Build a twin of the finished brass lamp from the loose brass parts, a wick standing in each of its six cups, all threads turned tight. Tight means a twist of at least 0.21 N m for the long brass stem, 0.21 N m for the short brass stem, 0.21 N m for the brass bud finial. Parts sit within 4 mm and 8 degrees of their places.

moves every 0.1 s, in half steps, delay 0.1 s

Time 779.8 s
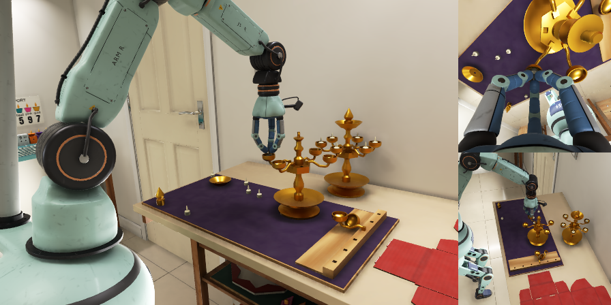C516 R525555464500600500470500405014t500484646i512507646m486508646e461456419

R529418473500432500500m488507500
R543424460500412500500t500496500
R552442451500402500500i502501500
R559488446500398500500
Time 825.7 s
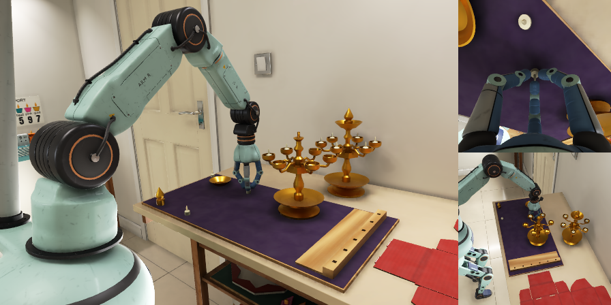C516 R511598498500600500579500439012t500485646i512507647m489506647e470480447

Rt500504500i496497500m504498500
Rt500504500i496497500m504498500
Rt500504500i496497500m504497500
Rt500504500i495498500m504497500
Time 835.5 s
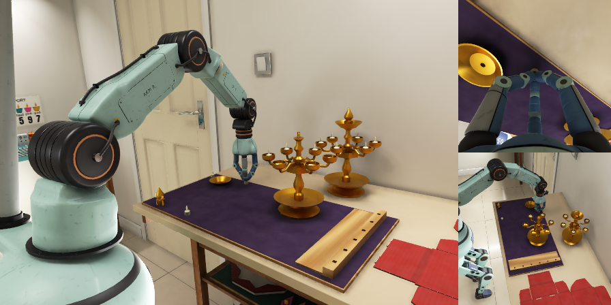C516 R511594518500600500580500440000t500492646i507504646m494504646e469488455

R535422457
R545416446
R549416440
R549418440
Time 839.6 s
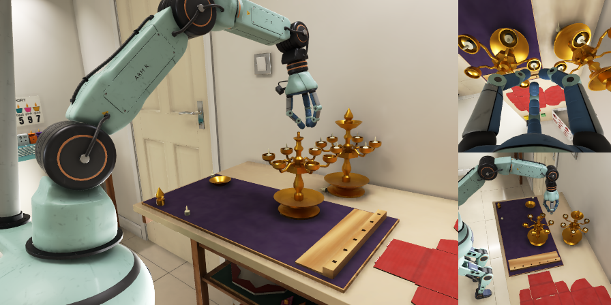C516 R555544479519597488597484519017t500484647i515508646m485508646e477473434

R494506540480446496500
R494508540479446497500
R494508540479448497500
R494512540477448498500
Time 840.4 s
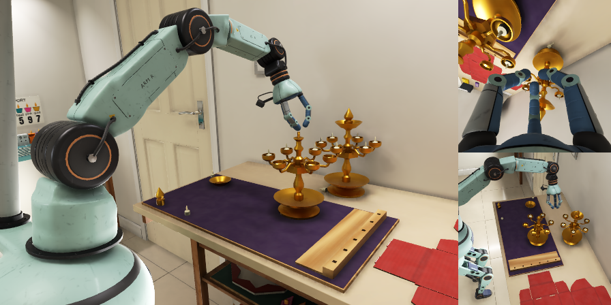C516 R554549496536590476551502586016t500484647i514508647m486508647e475483447

R501532526471452500500
R501534522470452503500
R502536519469452504500
R503538516466452503500
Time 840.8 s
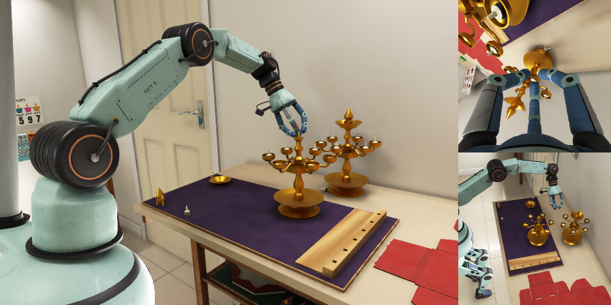C516 R554556501544585471516524596016t500484647i514508647m486508646e474490453

R503540512466454503500
R503542512465456505500
R504538514465458505500
R504540514463458506500
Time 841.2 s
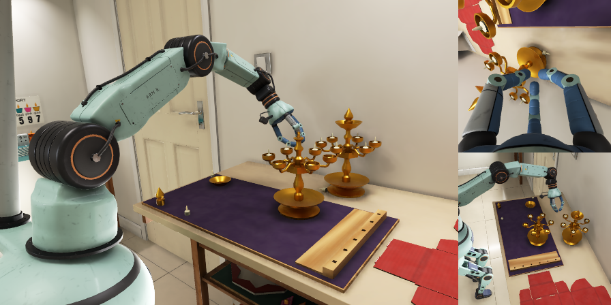C516 R555564504552578466483549586016t500484647i514508647m486508646e474497457

R503540512463458506500
R504540509461458507500
R506540508461462507500
R510544507464466508500
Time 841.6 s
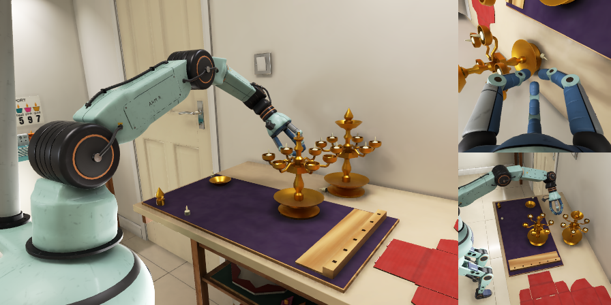C516 R557573507560571462456568558016t500484647i514508647m486508646e474505462

R513552505468470506500
R522566496479482503500
R529576491494494501500
R528566489
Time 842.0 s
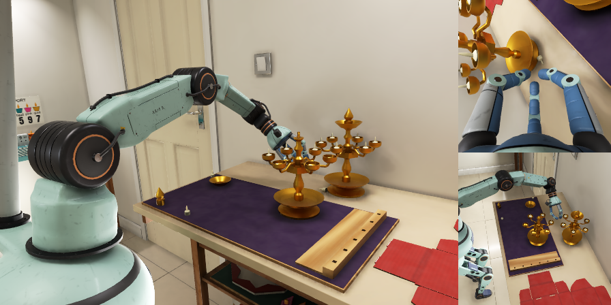C516 R561585507564565459445576535016t500484647i514508647m486508647e476518464

R520546491
R508522494
R504506498
hold
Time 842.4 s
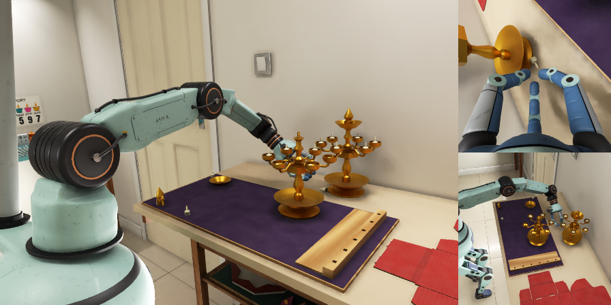C516 R564593505564565459445576535016t500484647i514508647m486508647e478522464

hold
Rt500497499
hold
Rt500492502
Rt500492502
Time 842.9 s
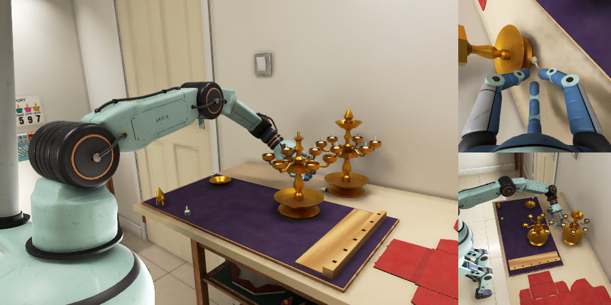C516 R565593505564566460445576535018t500481646i514508647m486508647e478522464

Rt500492502
Rt500491502
Rt500491502
Rt500491501
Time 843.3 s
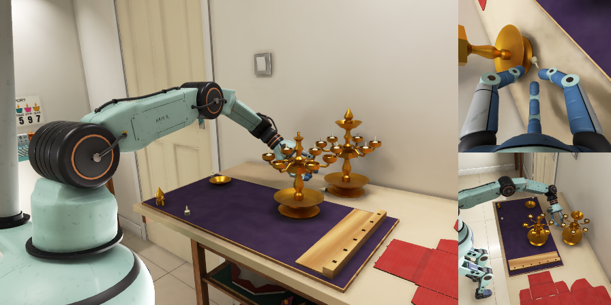C516 R565593505564566460445576535025t500470649i514508647m486508647e478522464

Rt500492501
Rt500492500
Rt500493500
Rt500493500
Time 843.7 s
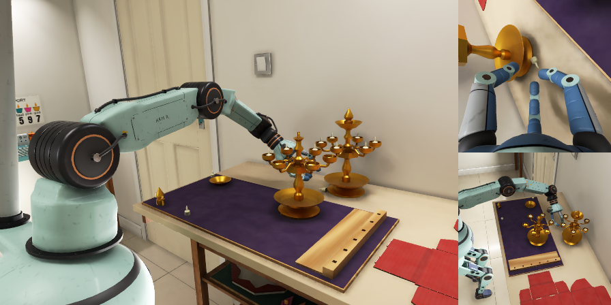C516 R565593505564566460445576535032t500459650i514508647m486508647e478522464

Rt500493500
R502502499t500493499
R504504498t500494499
R505506497t500494499
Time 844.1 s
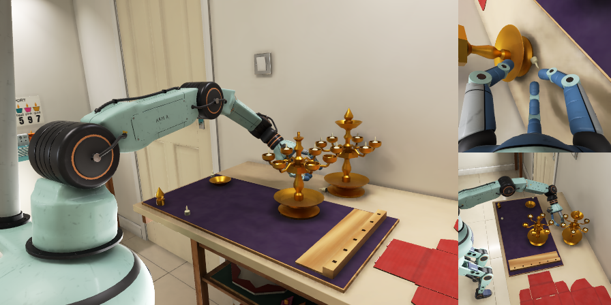C516 R565594505564566460445576535038t500451650i514508647m486508647e478523464

R508508494t500493499
R512512492t500493499
R514512491t500493499
R512512492t500493499
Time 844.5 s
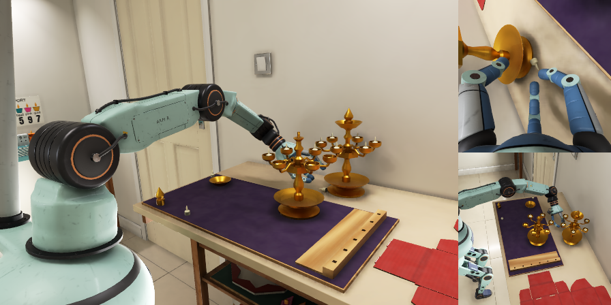C516 R567596504564566460445576535044t500443649i514508647m486508647e480525463

R511512495t500494498
Rt500495499
hold
hold
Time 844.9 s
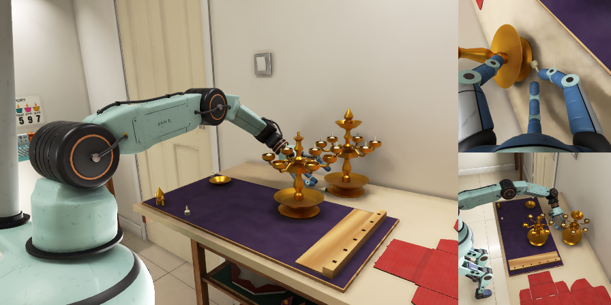C516 R569598503564566459445576535048t500435647i514508647m486508647e480527463

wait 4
R501502497
R505504496
R506504495
R507506497501500502500
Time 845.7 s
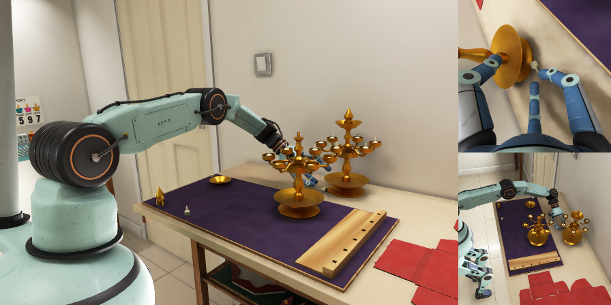C516 R569598502564566460445576535049t500434647i514508647m486508647e481527463

R507508497
R508508494
R508508494
R506508495
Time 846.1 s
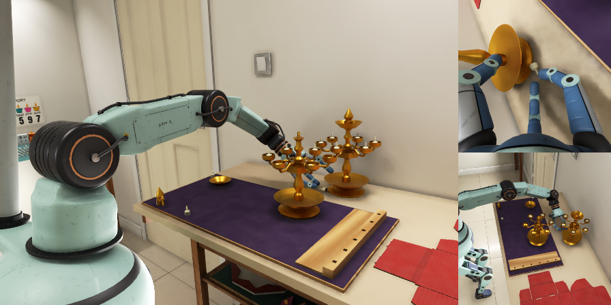C516 R571600501563566460444575536049t500434647i514508647m486508647e482528462

R507508497
R507506497
R506506495
R505506496
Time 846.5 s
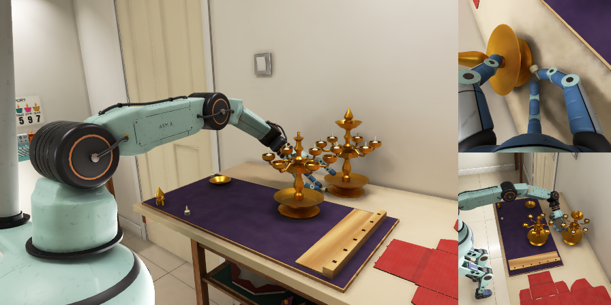C516 R573601500563566460444575536049t500434647i514508647m486508647e483530462

R505506497
R504504498
R504504498
hold
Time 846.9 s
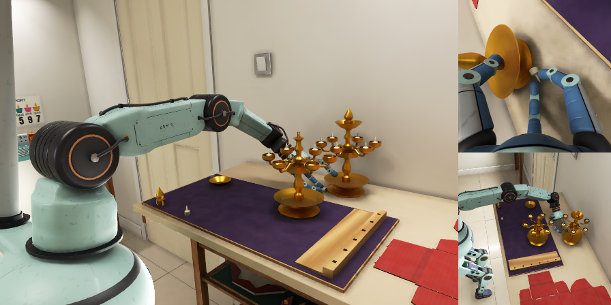C516 R573602500563566460444575536049t500434647i514508647m486508647e483531461

R502502499
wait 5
Ri497498499m503499500
Ri497499500
Ri497498500m503499500
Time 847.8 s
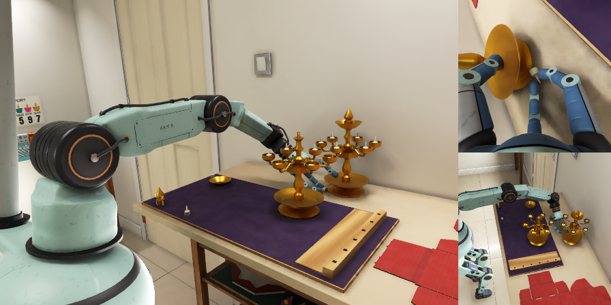C516 R574603500563566460444575536047t500434647i512507646m487507647e483531461

Ri496498499
Ri496497499
Ri495497498
Ri495497498
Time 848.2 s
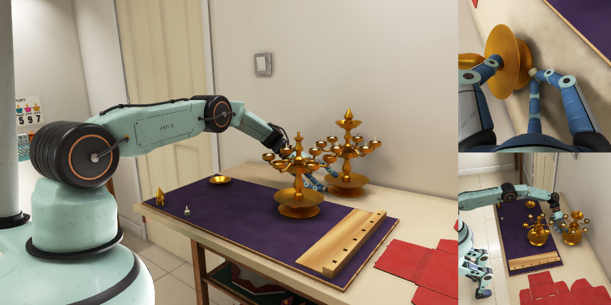C516 R574603500563566460444575536043t500434647i509505646m489506647e483531461

R500500500i495497497
hold
Rm501500500
Ri498500499m502500499
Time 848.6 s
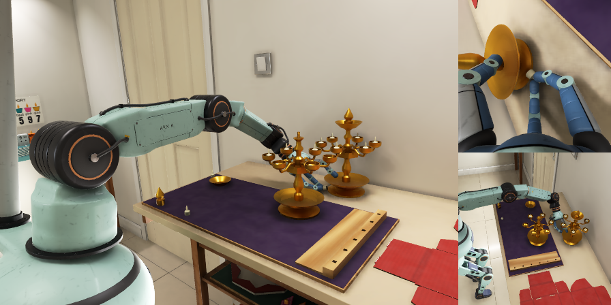C516 R574603500563566460444575536041t500434647i506502644m489506647e483531461

Rm502499499
hold
Ri498500499
hold
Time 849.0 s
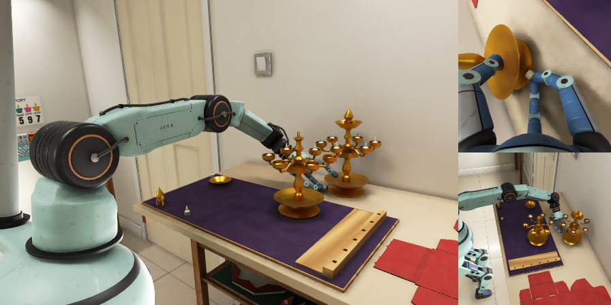C516 R574603500563566460444575536040t500434647i506502644m489506647e483531461

hold
R498498501
R496498502
R493498503
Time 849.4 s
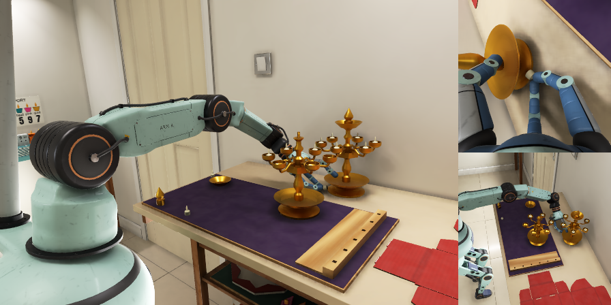C516 R573602500563566460444575536040t500434647i505502644m489506647e483531461

R491496504
R489496505
R484496508
R480496509
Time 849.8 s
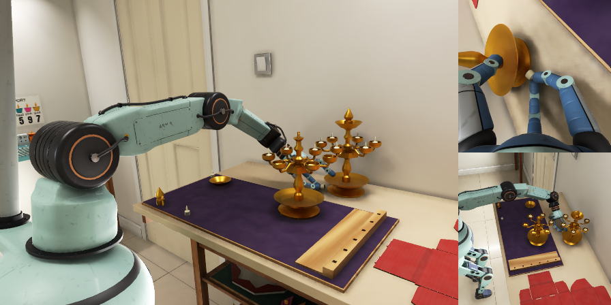C516 R571602501563566460444575536040t500434647i505502644m489506647e482529462

R476496511
R472498511
R468498512
R467498515
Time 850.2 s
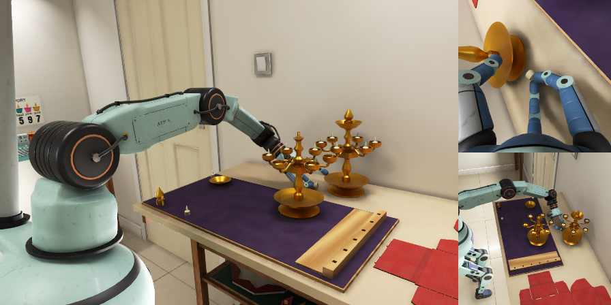C516 R565601504564566460444575536040t500434647i505502644m489506647e479525464

R466498516498500501500
R466498516
R466498516
R468500512
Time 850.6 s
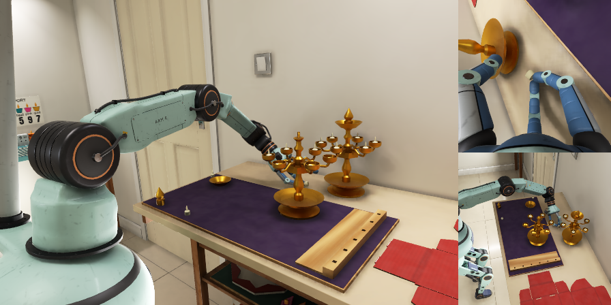C516 R557601507563566460444575535040t500434647i505502644m489506647e475523466

R476500511
R484500508
hold
hold
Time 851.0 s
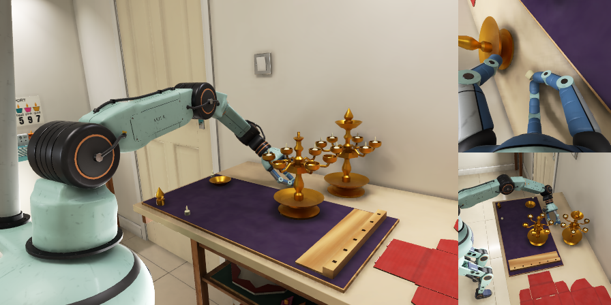C516 R553601509563566459444575535040t500434647i505502644m489506647e473523467

R500500500
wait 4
Rt500510501i497499499
Ri497499498
Rt500510501i496499498
